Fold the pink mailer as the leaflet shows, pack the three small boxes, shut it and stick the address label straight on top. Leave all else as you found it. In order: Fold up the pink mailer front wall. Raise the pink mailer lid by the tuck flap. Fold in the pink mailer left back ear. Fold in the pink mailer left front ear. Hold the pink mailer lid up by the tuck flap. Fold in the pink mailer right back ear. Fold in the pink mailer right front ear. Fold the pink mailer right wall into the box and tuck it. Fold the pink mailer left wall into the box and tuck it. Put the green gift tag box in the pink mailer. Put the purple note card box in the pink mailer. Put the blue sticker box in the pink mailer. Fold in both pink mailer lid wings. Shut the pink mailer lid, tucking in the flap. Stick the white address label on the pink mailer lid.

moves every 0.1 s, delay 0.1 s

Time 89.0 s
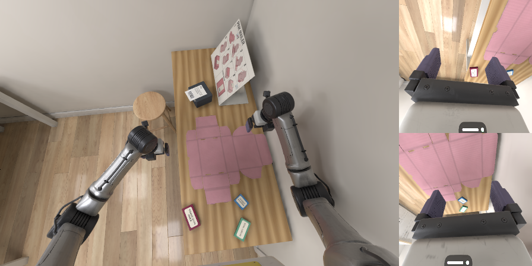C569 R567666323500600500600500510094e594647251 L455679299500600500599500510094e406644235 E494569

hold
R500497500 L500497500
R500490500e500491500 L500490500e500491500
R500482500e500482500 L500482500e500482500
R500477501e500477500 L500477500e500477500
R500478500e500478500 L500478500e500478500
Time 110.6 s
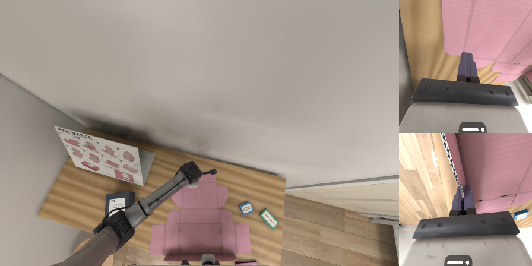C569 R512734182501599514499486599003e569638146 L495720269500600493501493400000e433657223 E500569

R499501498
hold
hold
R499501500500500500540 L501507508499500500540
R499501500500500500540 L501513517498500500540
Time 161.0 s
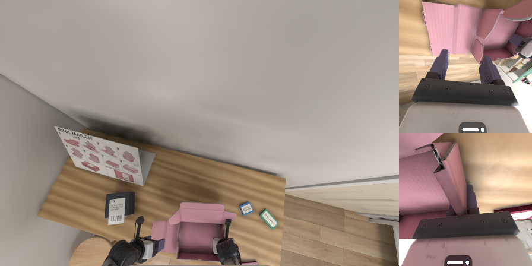C569 R530741198500600500600500495009e550637144 L453715202544590501590456494065e396624150 E500569

R500511499 L455504503497501487500
R500513499 L455508502498500488500e466483532
R500515499 L457512503499499490500e487493514
R500515499 L473523501500499493500e507512502
L489534502500500495500
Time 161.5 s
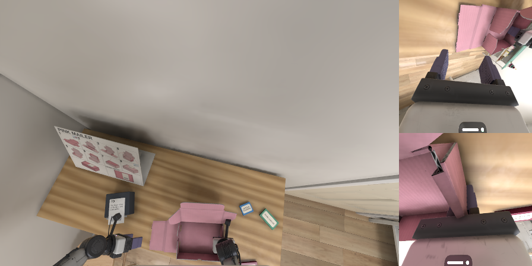C569 R530742198500600500600500495009e550637145 L429720203562579496578438496065e374616168 E500569

L499526501
L500509501
hold
hold
L499499500
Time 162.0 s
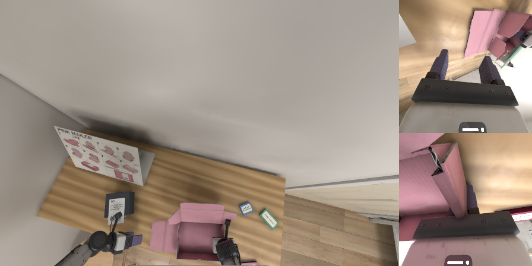C569 R530742198500600500600500495009e550637144 L428729204564576496576435496065e380623168 E500569

hold
hold
hold
R499500501500500500500
hold
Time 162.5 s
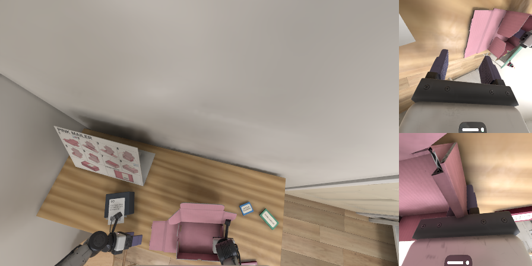C569 R530741198500600500600500495010e550637144 L428729204564576496576436496065e380623168 E500569

hold
hold
hold
R500500500
hold
hold
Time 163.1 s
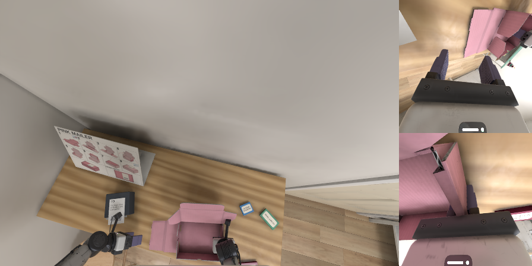C569 R530741198500600500600500495010e550637144 L428728204564577496576436496065e379623168 E500569

hold
R500500500500500500504
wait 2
R500501500
hold
R501502499
R501503498
hold
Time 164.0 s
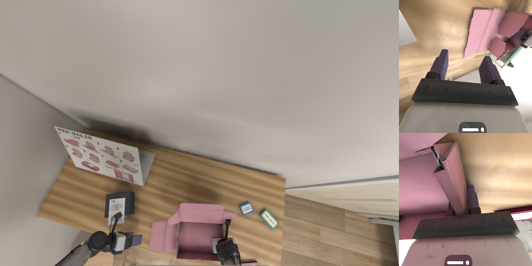C569 R530741198500600500600500495013e550637144 L428729204564577496576436496065e380623168 E500569

hold
hold
R500500500
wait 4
R500500500
hold
hold
hold
R500500500500500500505
hold
hold
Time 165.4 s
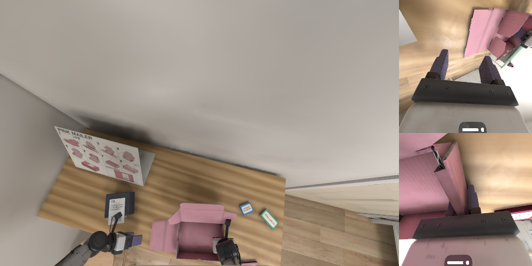C569 R530741198500600500600500495013e550637144 L428729204564577496576436496065e380623168 E500569

hold
R499500500
R498498499
R497497499
hold
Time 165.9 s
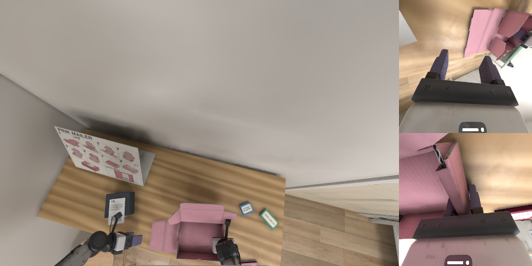C569 R529740198500600500600500495018e550636144 L428729204564577496576436496065e380623168 E500569

R500500500
hold
hold
R501500500500500500491
R501499500
R501499500
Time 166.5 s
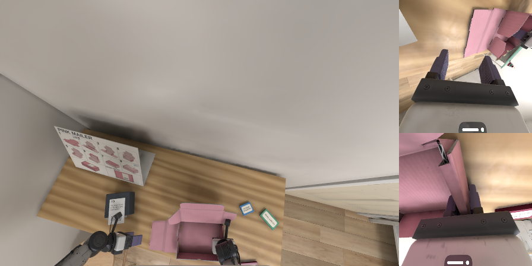C569 R529740198500600500600500495018e550636143 L428729204564577496576436496065e380623168 E500569

R501499500
R501499500500500500497
R502499500
R501498500
R500498500
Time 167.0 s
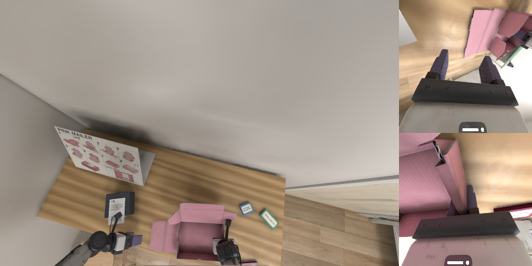C569 R530739198500600500600500495009e550636143 L428729204564577496576436496065e380623168 E500569

R499498500
R500498500
R500498500
hold
hold
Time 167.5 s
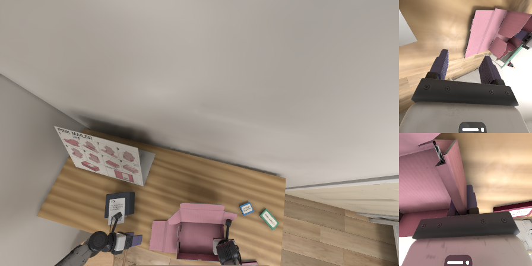C569 R530738198500600500600500495009e550635142 L428729204564577496576436496065e380623168 E500569

hold
R500503500
R500505500
R500505501
R500506501
R500508500
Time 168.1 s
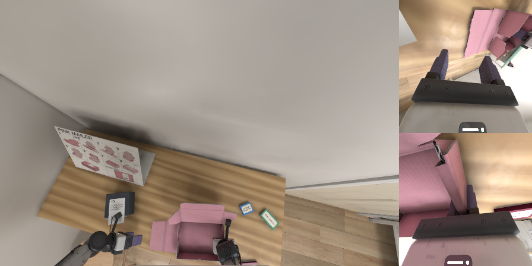C569 R530739198500600500600500495009e550636143 L428729204564577496576436496065e380623168 E500569

R500511500
R500514500
R500516500500500500509
R501516500
R501517500
